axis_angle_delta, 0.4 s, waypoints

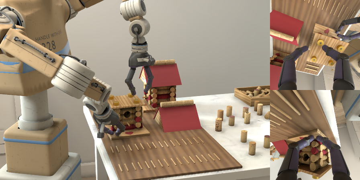R 292 36 36, 6 66 -75, -100 8 0, 5, tips 0 -11 146, 0 11 147. L 368 142 170, 0 0 -100, -66 -75 0, 40, tips 0 29 146, 0 -28 147. Base. Camera 706 -1444 658, -21 93 -29, 98 22 -1

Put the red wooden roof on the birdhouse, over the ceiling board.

right position: -0.1 -0.2 -0.6; rotation: -0.87 0.50 0.03 0.7; gripper: 0.9; thumb: 0.0 -0.4 0.1; index: 0.0 0.1 0.1
left position: 3.6 2.6 -0.3; rotation: 0.00 -0.01 1.00 17.7; thumb: 0.0 0.0 0.0; index: 0.0 0.0 0.0
base: 0.0 0.0 0.0
